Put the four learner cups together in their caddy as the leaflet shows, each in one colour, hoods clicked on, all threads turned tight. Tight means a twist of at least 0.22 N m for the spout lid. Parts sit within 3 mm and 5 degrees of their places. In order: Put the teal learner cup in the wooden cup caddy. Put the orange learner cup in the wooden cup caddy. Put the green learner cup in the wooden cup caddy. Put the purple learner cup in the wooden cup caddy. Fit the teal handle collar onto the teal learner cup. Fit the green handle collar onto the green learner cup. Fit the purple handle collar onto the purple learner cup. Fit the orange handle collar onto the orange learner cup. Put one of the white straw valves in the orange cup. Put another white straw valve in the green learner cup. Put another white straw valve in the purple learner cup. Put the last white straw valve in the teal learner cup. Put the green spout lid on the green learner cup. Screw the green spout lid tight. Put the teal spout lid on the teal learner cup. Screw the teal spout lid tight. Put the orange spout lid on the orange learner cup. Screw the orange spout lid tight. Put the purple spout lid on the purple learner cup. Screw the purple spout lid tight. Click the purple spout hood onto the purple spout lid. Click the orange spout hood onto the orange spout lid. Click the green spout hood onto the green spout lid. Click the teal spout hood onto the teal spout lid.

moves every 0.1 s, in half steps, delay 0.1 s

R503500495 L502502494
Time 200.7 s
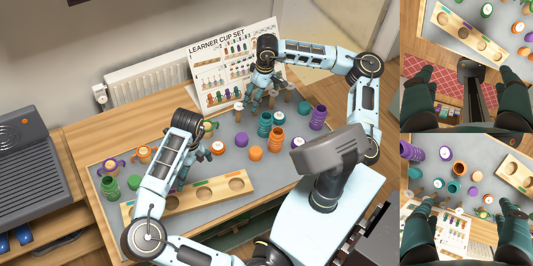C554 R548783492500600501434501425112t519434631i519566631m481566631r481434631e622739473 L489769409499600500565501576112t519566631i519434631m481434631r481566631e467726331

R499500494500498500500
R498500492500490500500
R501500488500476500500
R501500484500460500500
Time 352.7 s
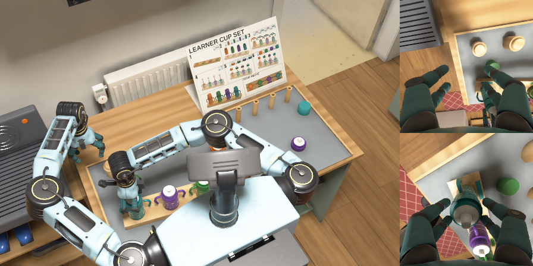C554 R438822411500600501481500598055t518465631i519536631m481535631r481465631e510752432 L399803446501600500595499530060t518538631i519461631m481462631r481538631e401740370

R503498499500452500500
hold
hold
hold
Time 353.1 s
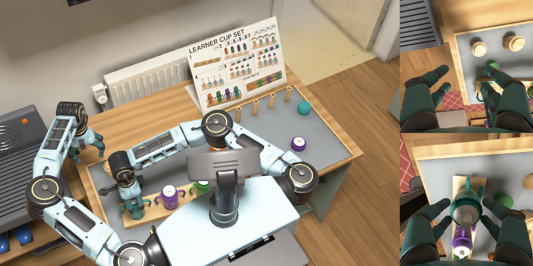C554 R438822411500600501461500592055t518465631i519536631m481535631r481465631e510752432 L399803446501600500595499530060t518538631i519461631m481462631r481538631e401740370

hold
Rt500512500i500488500m500488500r500512501
hold
Rt500512500i500488500m500488500r500512500
Rt500505498i500492498m500492498r500506498
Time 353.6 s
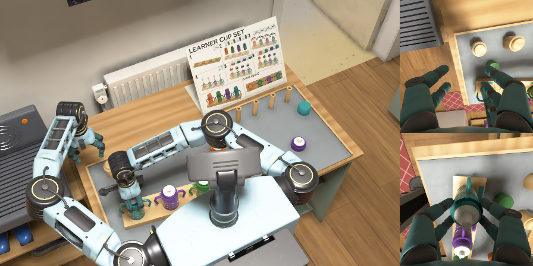C554 R438822411500600500461500592043t518471632i519530632m481529632r481472632e510752432 L399803446501600500595499530060t518538631i519461631m481462631r481538631e401740370

Rt500516494i500474491m500474491r500523491
Rt500527488i500459480m500460480r500538481
R503502499499526502500
R502506497499572502500t500520493i500470488m500470488r500528489
R504508498499612502500
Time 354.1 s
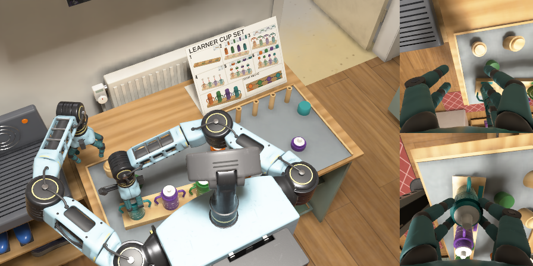C554 R438822411500600500468500595039t519473630i519528631m481527631r481474631e510752432 L399803446501600500595499530060t518538631i519461631m481462631r481538631e401740370

R504508498500636500500t499521493i500468487m500468487r500530488
R503508499500644500500t499524492i500464484m500464484r500534485
R503508499500646500500t499526490i500460481m500460481r500537482
R503506499499646502500t499528489i500459479m500459479r500539480e499490497
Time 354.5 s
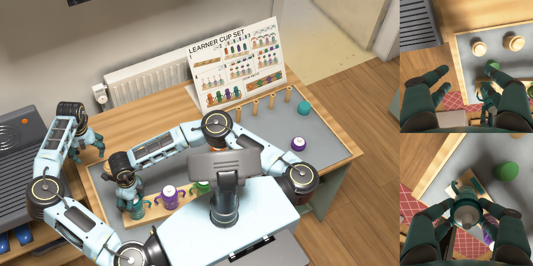C554 R438823411500600501553499585039t519473630i519528631m481527631r481474631e510752431 L399803446501600500595499530060t518538631i519461631m481462631r481538631e401740370

R504506501499646502500 Le502500504
R504506501500646500500
R503506499500646500500
R503506499500646500500
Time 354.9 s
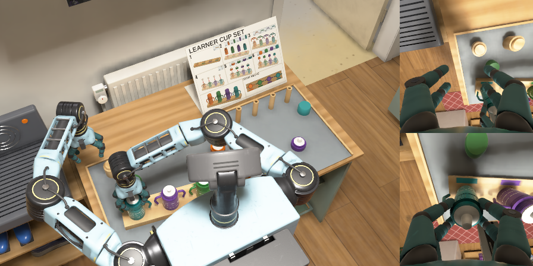C554 R438823411500600500599500514039t519473630i519528631m481527631r481474631e510749431 L399803446501600500595499530060t518538631i519461631m481462631r481538631e401740370

R503506499500646500500
R504508501500646500500
R504512501500646500500
R504514501500644500500
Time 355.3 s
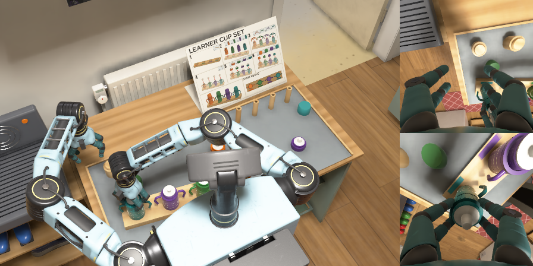C554 R438823411500600500575500434039t519473630i519527631m481527631r481474631e509747430 L399803446501600500595499530060t518538631i519461631m481462631r481538631e401740370

R506518499500644500500
R506520499501646498500
R506518499499646497500
R506518499498646499500
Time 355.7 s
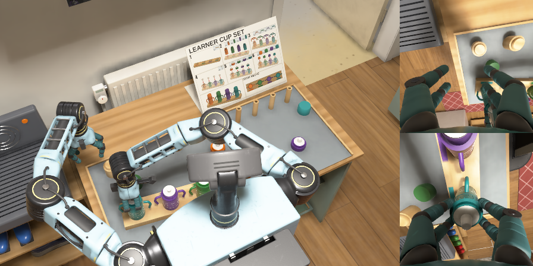C554 R438823411499600500499500400038t519473630i519527631m481527630r481474630e509745429 L400803446501600500595499530060t518538631i519461631m481462631r481538631e401740370

R506518499498646499500
R506518499499632497500
R506518499499608497500
R504518498499576497500
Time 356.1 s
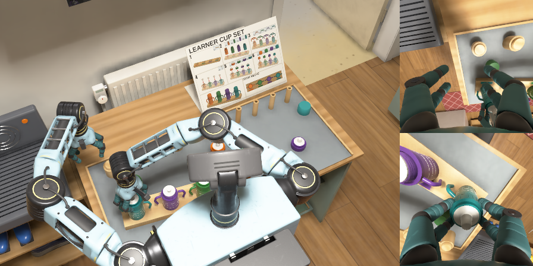C554 R438823411499600500429500429039t519473630i519527631m481527630r481474630e508743428 L400803446501600500595499530060t518538631i519461631m481462631r481538631e401740370

hold
R503512499500518500500
R504502501
R504496501500490500500
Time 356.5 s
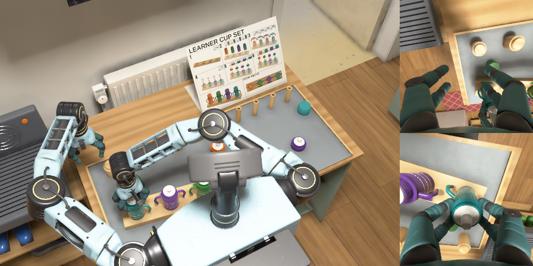C554 R438823411499600500418499443039t519473630i519527631m481527630r481474630e508742428 L400803446501600500595499530060t518538631i519461631m481462631r481538631e401740370

R506498499499464497500
R506498499501440498500
R504500498501426498500
R504500498500436500500
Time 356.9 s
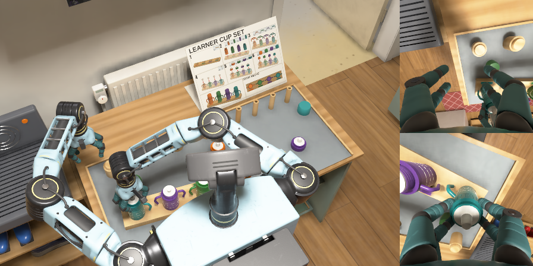C554 R438823411500600500433500426039t519473630i519527631m481527630r481474630e509743429 L399803446501600500595499530060t518538631i519461631m481462631r481538631e401740370

R503500499500460500500
hold
hold
hold
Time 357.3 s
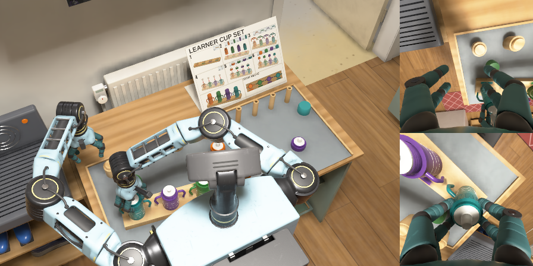C554 R438823411499600500452500412040t519473630i519528631m481528630r481473630e509744429 L399803446501600500595499530060t518538631i519461631m481462631r481538631e401740370

hold
Rt500515496i500478493m500478493r500522493
Rt500501500i500501500m500501500r500501500
Rt500498500i500502500m500502500r500498500
Rt500496500i500503500m500503500r500496500
Rt500491500i500508500m500508500r500490500
Rt499490500i500509500m500509500r500489500
Rt499493500i500507500
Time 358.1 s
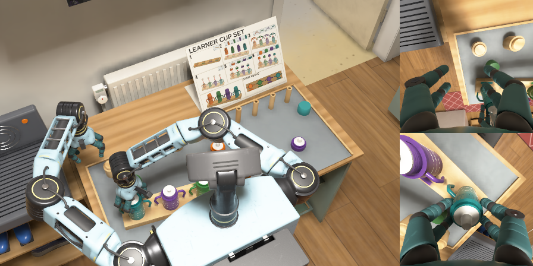C554 R438823411500600500452500412055t519464631i519535631m481535631r481465631e509744429 L399803446501600500595499530060t518538631i519461631m481462631r481538631e401740370

Rt500498500i500503500m500503500r500497500
hold
hold
R503488499
R503470499
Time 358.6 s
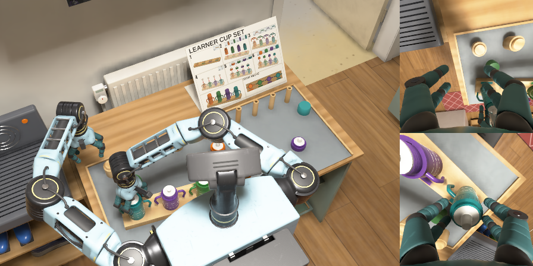C554 R438823411500600500452500412061t519462631i519538631m481538631r481462631e509744429 L399803446501600500595499530060t518538631i519461631m481462631r481538631e401740370

R511446502500496500500
R524426507500488500500
R549422516500476500500 L512502501
R583434531500468500500 L528506502
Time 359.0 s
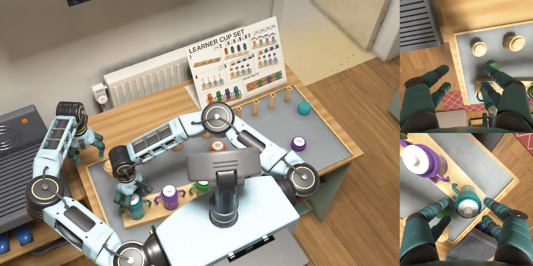C554 R441812412499600500457500410060t519462631i519538631m481538631r481462631e513737432 L400803446501600500595499530060t518538631i519461631m481462631r481538631e401740370

R609452542501460498500 L553514507499500502500
R626470548499454497500 L580522510
R633484550499448497500 L604530514
R634494551499444497500 L617536516
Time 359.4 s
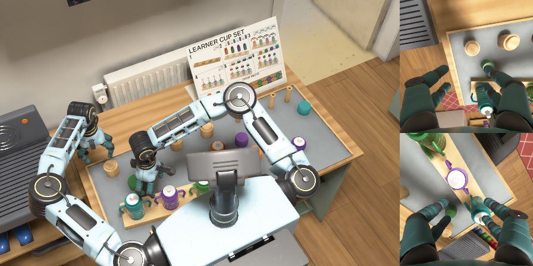C554 R458806419499600500478500402060t519462631i519538631m481538631r481462631e526731441 L409806447500600500595500530060t518538631i519461631m481462631r481538631e402740371

R636500552499442497500 L626538517
R637502551499440497500 L630538517e542506549
R637504551499436497500 L633540517
R637504551499434497500 L630540517
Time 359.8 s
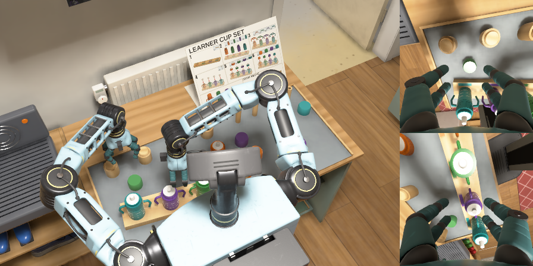C554 R480806428499600500512500401060t519462631i519538631m481538631r481462631e548729450 L430813451500600499595501530060t518538631i519461631m481462631r481538631e407741378

R635504549499430497500 L630540517
R635504549502430497500 L630538517
R634504548502428497500 L630540517503502499500
R634502548502428497500 L629538516
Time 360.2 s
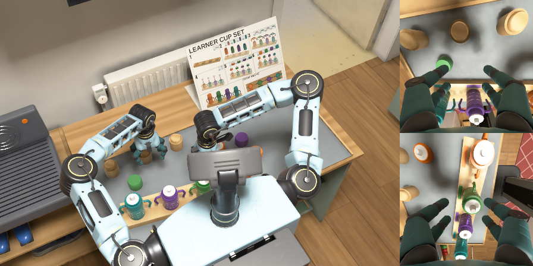C554 R506807438498600500555501417060t519462631i519538631m481538631r481462631e580734451 L455821455500600499595501530060t518538631i519461631m481462631r481538631e420745390

R633502550499428497500 L627540515
R634502548499428497500 L624538516
R634504548499428497500 L618536514
R634504548502428497500 L603530511
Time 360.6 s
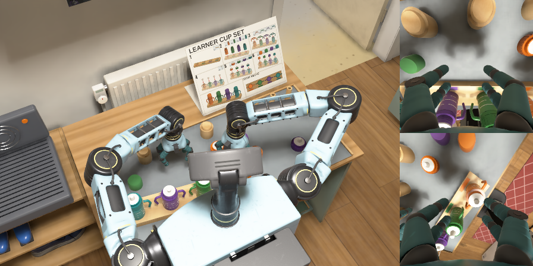C554 R526807446498600500582501442060t519462631i519538631m481538631r481462631e599740444 L474827457499600500596501529060t518538631i519461631m481462631r481538631e431749396

R634506548502430497500 L583524509
R633508550502432497500 L560518507
R631514549501434496500 L538512504
R629524548501436496500e550556411 L519506501
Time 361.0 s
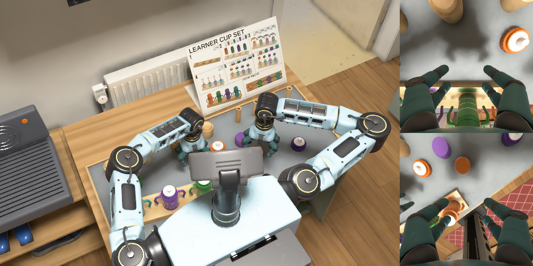C554 R551808456498600500599502485060t519462631i519538631m481538631r481462631e621754423 L489832459500600500596501529060t518538631i519461631m481462631r481538631e445754401

R616544542501440496500
R592568532501444498500
R562586519501446498500
R535592509502450497500
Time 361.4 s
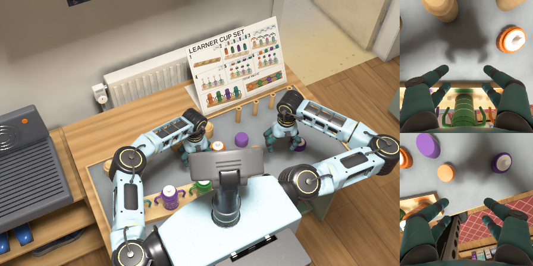C554 R567816462499600499599502515060t519462631i519538631m481538631r481462631e626760414 L490832459500600500596500529060t518538631i519461631m481462631r481538631e446754401

R515586503502454497500
R504570498501460498500
R501546496502470501500
R501522496502482501500
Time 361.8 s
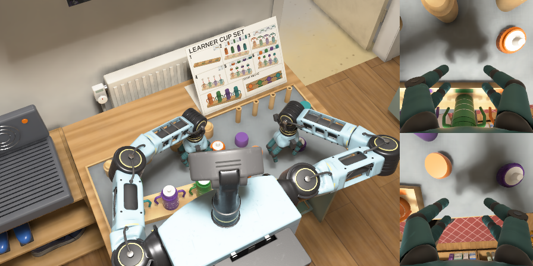C554 R570830463500600499591500541060t519462631i519538631m481538631r481462631e626760413 L490832460500600500596500529060t518538631i519461631m481462631r481538631e445754401

hold
hold
hold
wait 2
R497500498
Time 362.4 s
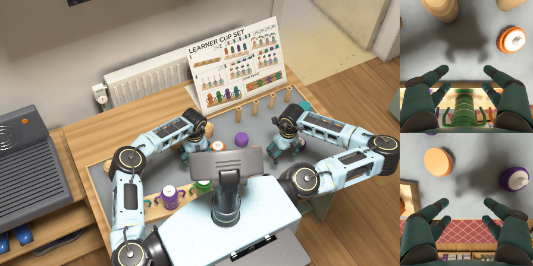C554 R570832463499600500589501545060t519462631i519538631m481538631r481462631e626759413 L490832460500600500596500529060t518538631i519461631m481462631r481538631e445754401

L498500496
R497498498
hold
L497498498
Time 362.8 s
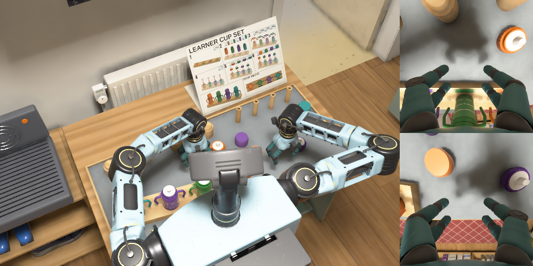C554 R569832463499600500589501545060t519462631i519538631m481538631r481462631e626759414 L490832459500600500596500529060t518538631i519461631m481462631r481538631e445754401

hold
hold
B500499500
B503492500
B507480500
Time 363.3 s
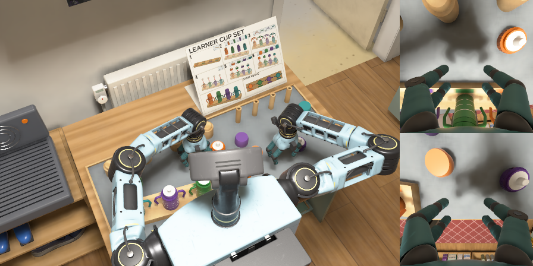C554 R570832463500600500589500545060t519462631i519538631m481538631r481462631e626759415 L490832460500600501596500529060t518538631i519461631m481462631r481538631e446754402

B512467500
B515457500
B517453500
B516455501
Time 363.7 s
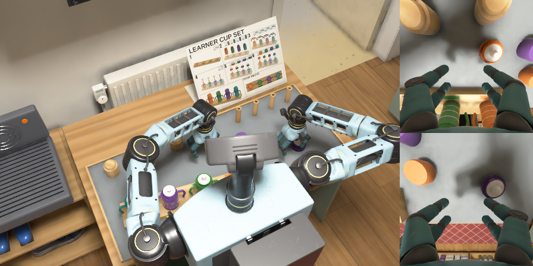C554 R583832477499600500589501545060t519462631i519538631m481538631r481462631e639759428 L503832474500600500596500529060t518538631i519461631m481462631r481538631e458754415

B513462501
R494494491501500498500 B509472500
B505486500
hold
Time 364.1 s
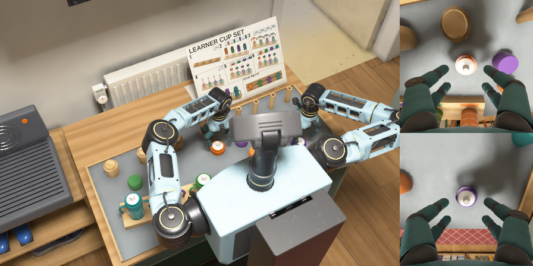C554 R592832486499600500589501545060t519462631i519538631m481538631r481462631e648759437 L512832483499600500596501530060t518538631i519461631m481462631r481538631e467754424

hold
hold
hold
R503502502
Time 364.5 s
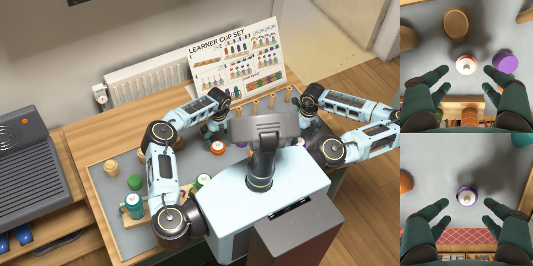C554 R591832486500600500589500546060t519462631i519538631m481538631r481462631e647759437 L511832482500600500596500530060t518538631i519461631m481462631r481538631e467754424

L501500498
hold
hold
hold
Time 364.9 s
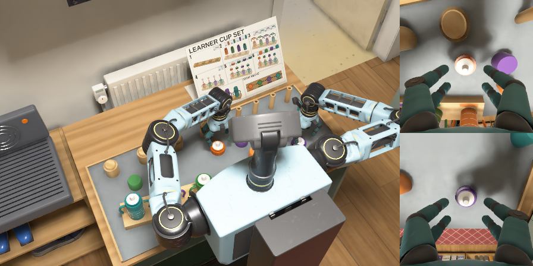C554 R591832486500600500589500546060t519462631i519538631m481538631r481462631e647759437 L511832482500600500596500530060t518538631i519461631m481462631r481538631e467754424

hold
L497518498
L495540497
L495562497
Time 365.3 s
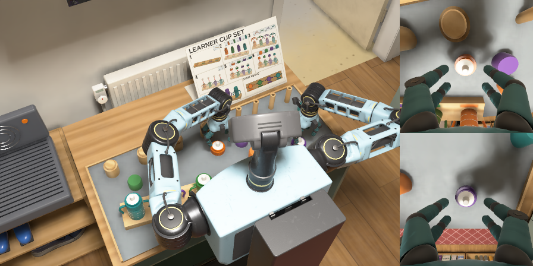C554 R591832486500600500589500546060t519462631i519538631m481538631r481462631e647759437 L511834483500600500596500530060t518538631i519461631m481462631r481538631e467755424

L497572498
L499568497
L499554497
L499532497
